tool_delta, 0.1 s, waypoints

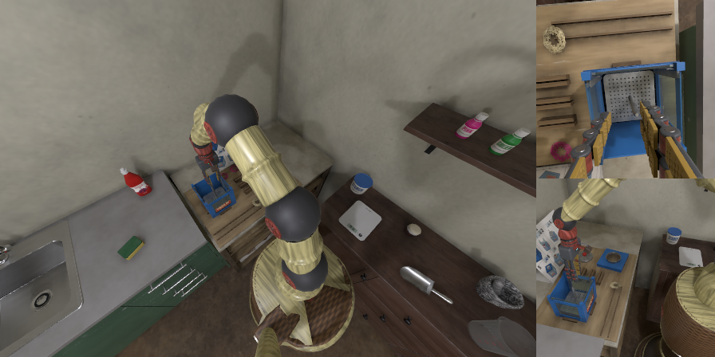R -285 779 553, -3 100 -4, -80 -5 -60, 39. Base. Camera 1029, 0 81 58, 100 -1 0

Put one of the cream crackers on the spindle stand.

R558416498492505523543 B500500500
